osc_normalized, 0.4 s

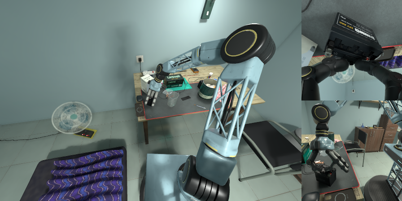R 667 241 841, -5 38 -92, -100 0 6, 11, tips 0 -18 158, 30 124 157, 0 16 160, -30 123 158. Base. Head 2 48. Camera 19 206 1497, 67 2 -74, 3 -100 0

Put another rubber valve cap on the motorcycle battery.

[0.000, 0.000, 0.000, 0.000, 0.000, 0.000, 0.99, 0.000, 0.035, -0.007, 0.000, 0.000, 0.000, 0.000, -0.029, 0.001, 0.000, -0.010, 0.009, 0.000, 0.000, 0.000, 0.000, 0.000]
